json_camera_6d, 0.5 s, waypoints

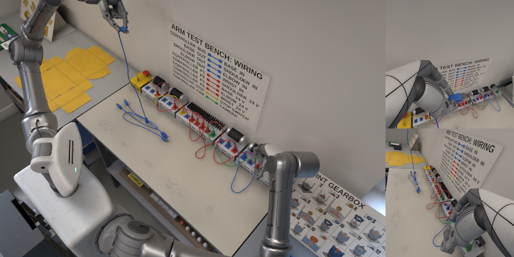R 220 136 1077, -34 59 73, -8 -79 60, 10, tips 17 32 122, 18 70 124, 6 47 80, -11 43 71. L -254 -362 1079, 38 85 37, -72 52 -46, 3, tips 16 -38 134, 17 -64 135, 7 -49 68, -11 -47 60. Base. Camera 2058, 0 -61 -79
{"right": {"position": [0.220, 0.136, 1.077], "rotation": [-0.937, -0.150, -0.315, -0.076, -0.793, 0.605], "gripper": 0.010, "thumb": [0.017, 0.032, 0.122], "index": [0.018, 0.070, 0.124], "middle": [0.006, 0.047, 0.080], "ring": [-0.011, 0.043, 0.071]}, "left": {"position": [-0.254, -0.362, 1.079], "rotation": [0.579, 0.093, -0.810, -0.721, 0.522, -0.456], "gripper": 0.003, "thumb": [0.016, -0.038, 0.134], "index": [0.017, -0.064, 0.135], "middle": [0.007, -0.049, 0.068], "ring": [-0.011, -0.047, 0.060]}, "base": [0.000, 0.000, 0.000]}

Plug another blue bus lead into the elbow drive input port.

{"right": {"position": [0.219, 0.136, 1.077], "rotation": [-0.937, -0.150, -0.314, -0.076, -0.793, 0.605], "gripper": 0.010, "thumb": [0.017, 0.032, 0.122], "index": [0.018, 0.069, 0.124], "middle": [0.006, 0.047, 0.081], "ring": [-0.011, 0.043, 0.071]}, "left": {"position": [-0.245, -0.375, 1.079], "rotation": [0.579, 0.093, -0.810, -0.721, 0.522, -0.456], "gripper": 0.000, "thumb": [0.017, -0.053, 0.130], "index": [0.019, -0.049, 0.129], "middle": [0.007, -0.048, 0.068], "ring": [-0.011, -0.047, 0.060]}, "base": [0.000, 0.000, 0.000]}
